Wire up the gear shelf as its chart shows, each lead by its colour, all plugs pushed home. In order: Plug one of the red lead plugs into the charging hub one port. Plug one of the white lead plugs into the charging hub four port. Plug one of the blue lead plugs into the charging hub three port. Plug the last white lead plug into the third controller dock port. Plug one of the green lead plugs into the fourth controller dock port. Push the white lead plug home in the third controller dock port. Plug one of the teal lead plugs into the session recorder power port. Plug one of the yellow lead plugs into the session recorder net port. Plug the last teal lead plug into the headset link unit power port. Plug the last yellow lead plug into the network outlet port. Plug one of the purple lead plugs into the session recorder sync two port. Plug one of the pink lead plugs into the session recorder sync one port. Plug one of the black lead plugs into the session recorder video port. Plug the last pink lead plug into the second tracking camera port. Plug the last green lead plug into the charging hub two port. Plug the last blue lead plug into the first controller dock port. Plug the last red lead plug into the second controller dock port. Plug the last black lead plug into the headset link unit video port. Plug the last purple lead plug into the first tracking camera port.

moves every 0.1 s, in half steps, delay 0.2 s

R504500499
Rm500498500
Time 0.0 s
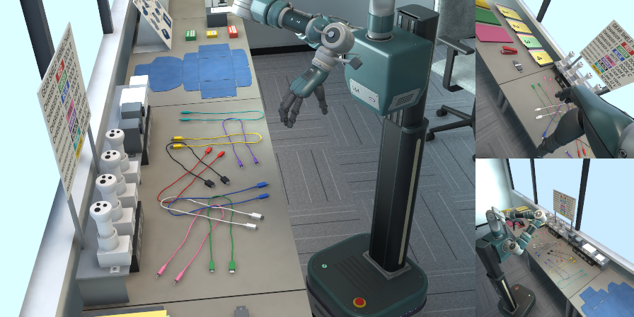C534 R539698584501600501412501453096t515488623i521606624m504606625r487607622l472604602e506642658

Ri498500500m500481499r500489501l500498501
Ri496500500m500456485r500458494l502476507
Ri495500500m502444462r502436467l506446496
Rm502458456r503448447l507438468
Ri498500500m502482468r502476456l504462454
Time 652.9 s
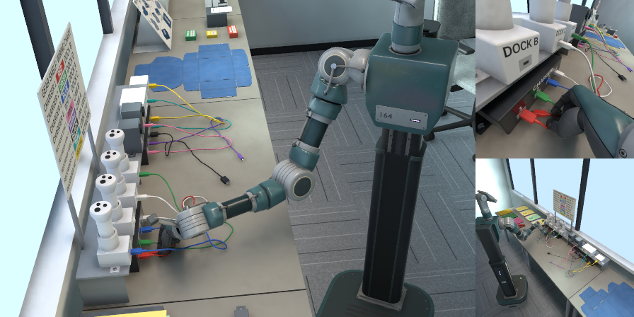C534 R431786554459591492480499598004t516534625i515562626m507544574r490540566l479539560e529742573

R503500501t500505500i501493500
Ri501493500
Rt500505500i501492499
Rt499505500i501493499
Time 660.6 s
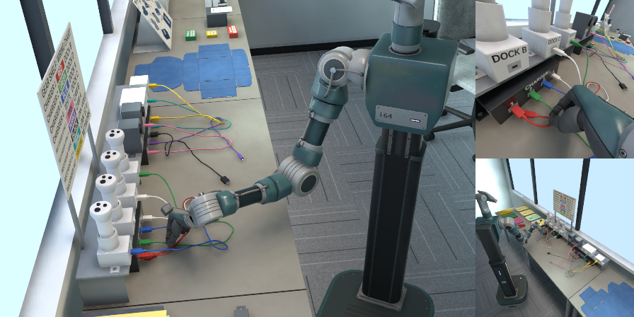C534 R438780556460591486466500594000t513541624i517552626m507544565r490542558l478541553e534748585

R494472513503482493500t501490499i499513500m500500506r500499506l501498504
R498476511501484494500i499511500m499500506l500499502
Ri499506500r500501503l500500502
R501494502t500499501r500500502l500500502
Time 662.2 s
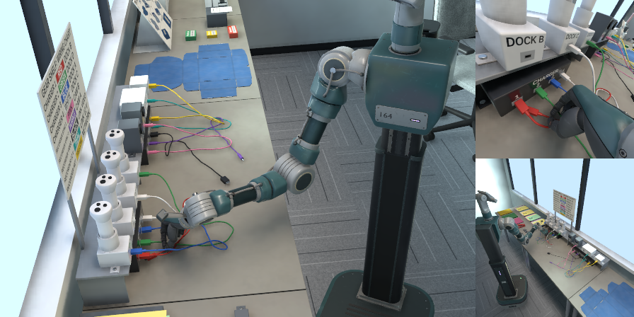C534 R435785556470594484453500588000t515536623i516558625m506544574r490540566l479539559e531747587

hold
R504502502
R503504501
R503506501
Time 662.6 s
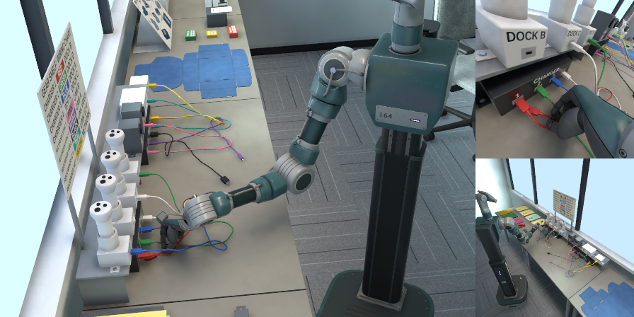C534 R434786556470594484453500588004t515533624i516560625m506544574r490540566l479539559e531747587

R503504501t499500501
hold
hold
Ri499501501
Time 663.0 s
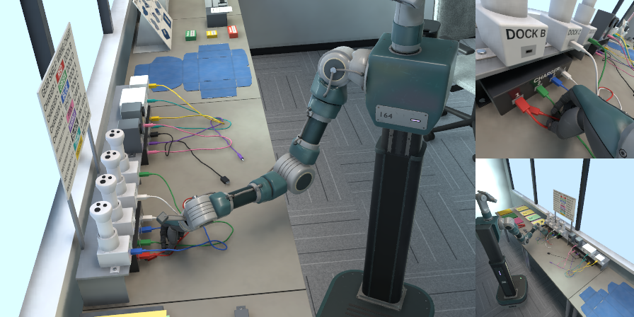C534 R434787556470594484453500588004t515533624i516560625m506544574r490540566l479539559e531747587

Rt499499500
Rt499503500i500498500
Rt500505500i501493500
hold
R502502503t500507500i501493500
R502502503t499507499i501493498
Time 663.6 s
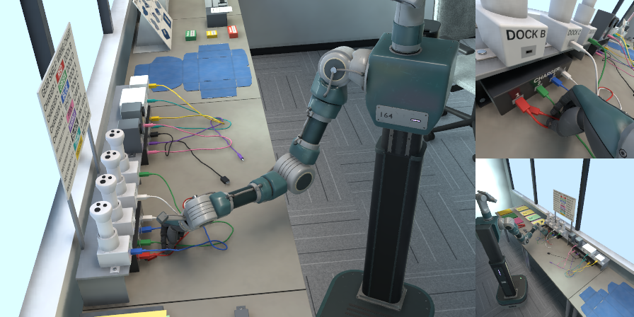C534 R434787556470594484453500588000t516535625i516557626m506544574r490540566l479539559e531747587

Rt499507499i501494498
Rt499508499i501495499
hold
Rt499508499
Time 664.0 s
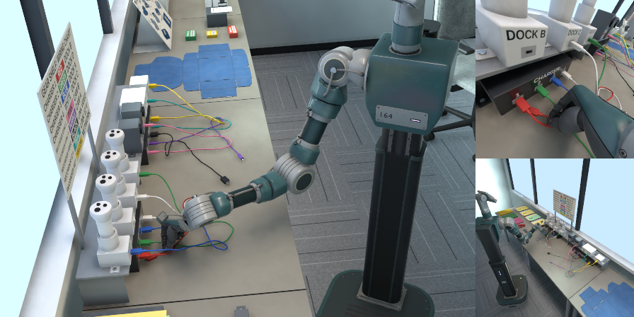C534 R434787556470594484453500588000t516539625i517552625m506544574r490540566l479539559e531747587

Rt499507498i500497499
Rt500513495i502489496m500500498r500500498l500500499
Rt501521493i503483493m500500497r500500497l501500497
Rt501523492i503480492m500500497
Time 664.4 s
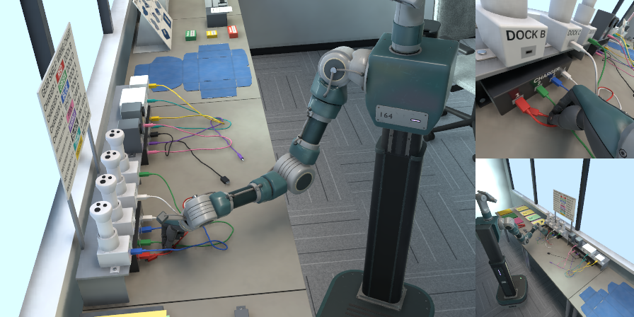C534 R434787556470594484453500588000t516541626i517552626m506544574r490540566l479539559e531747587

Rm500500497r500500497l501501497
Rm500500497r500500497l501501498
Rt501524491i503480491m500500497l500500498
Rm500500497r500500497l500500498
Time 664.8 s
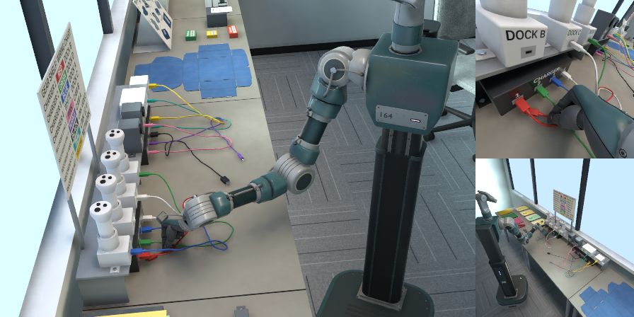C534 R434787556470594484453500588000t516542626i518550625m506544570r490540562l479540556e531747587

Rm500500497l500500498
R504498502m500500497r500501497l500501498
R507494503m500500497l500501498
R508488504m500500497r500501498
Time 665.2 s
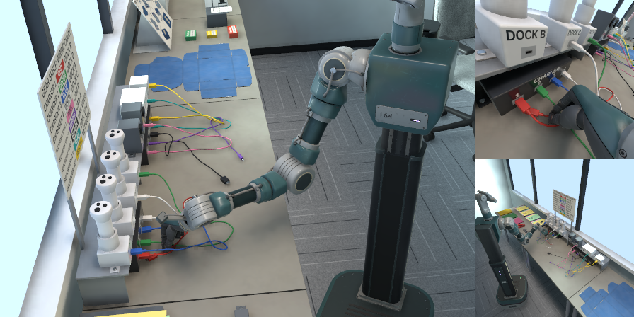C534 R434787556470594484453500588000t515542626i517551626m506544567r490540559l479540553e531747587

R511484505t502518494i502484494r500501498l500501498
R514482507t502513496i502489496m500501498
R517482508t501515495i499487495r499501499
R516484506t504513495i496489495r499502499
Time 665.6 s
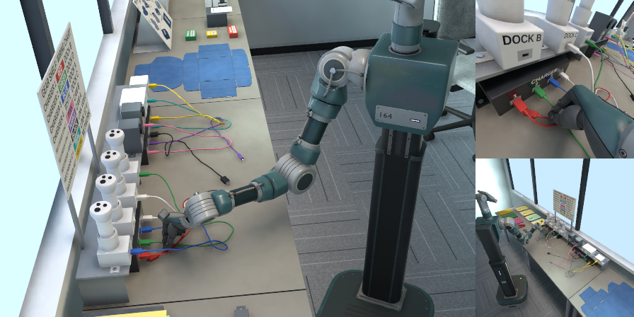C534 R436784557470594484453500588000t514544625i523549625m506544564r490541557l478541551e532747588

R512490504t506515495i500486494
Rt506499501i499502501m500499502r500500501l501500502
R503498501t506497501m500498506r500498505l501499504
Rt506498500m500498508r500498507l501498506
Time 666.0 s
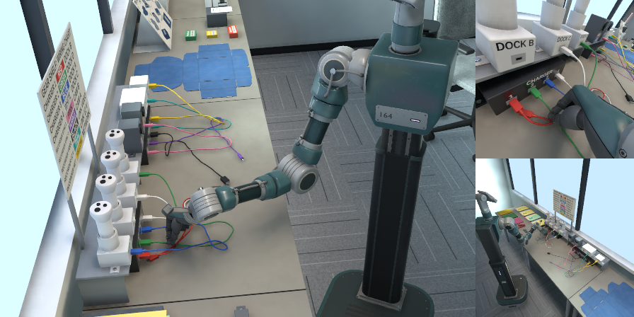C534 R438782558470594484453500588000t509546624i519547625m506545563r490543556l478542551e534748589

Ri500502501m500499508r500498507l500498506
Rm500500505
Rt505500500i500503501m500500503r500500503l500500503
Rt505504499i500499500m500500501r500500501l501500501
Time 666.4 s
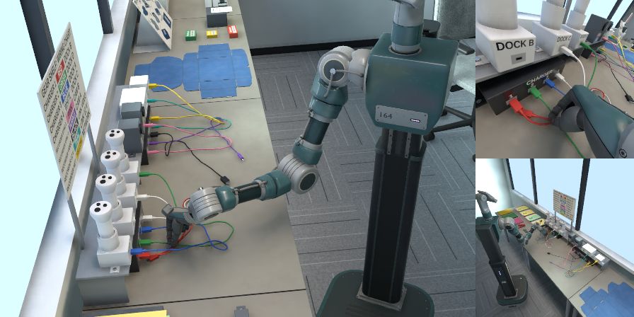C534 R438782558470594484453500588000t509542624i518549625m506543571r490540563l478539557e534748589

Ri500498499m500500499r500500499l501500499
Rt505504499m500500498r500500498l501500498
Ri501498499m500500497r500500497l500500498
Rl500500498
R498498497t504502499i501500500
R491496487t504496500i499505501m500500502r500500501l500500501e481492493
